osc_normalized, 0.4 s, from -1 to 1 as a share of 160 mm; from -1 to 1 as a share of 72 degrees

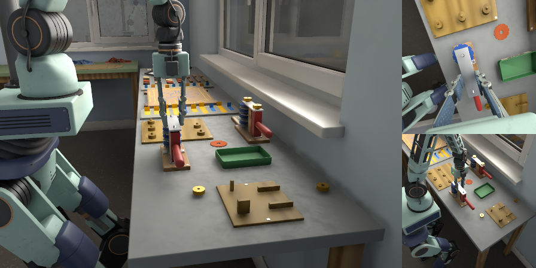R 333 54 120, 0 0 -100, 100 0 0, 33. Base. Camera 268 -857 384, 15 93 -33, 99 -16 -1

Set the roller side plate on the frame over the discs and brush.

[0.000, 0.000, -0.032, 0.000, 0.000, 0.000, 0.63, 0.000, 0.000, 0.000]
